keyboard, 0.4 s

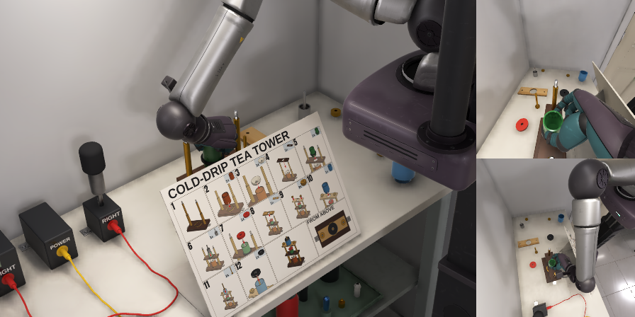R -102 963 1379, -21 85 48, 91 -1 41, 23, tips 15 20 124, 15 72 125, 6 45 62, -10 42 56, -22 41 51. Base. Camera 1170, -3 59 81, 100 5 0

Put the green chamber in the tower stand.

> d1 f1 w1 x15
